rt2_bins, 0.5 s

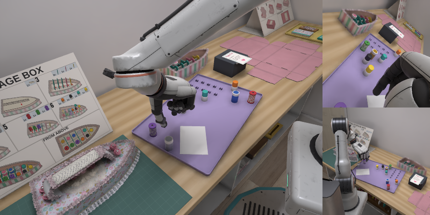R 552 52 94, 1 -5 -100, -20 -98 5, 22, tips 21 36 176, 22 97 178, 9 61 105, -14 57 94, -30 56 84. Base. Camera 327 534 570, 36 -68 -64, -90 -42 -5

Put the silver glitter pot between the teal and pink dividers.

0 114 167 115 128 128 128 214 128 128 128 128 128 128 128 128 128 128 128 128 128 128 128 128 128 128
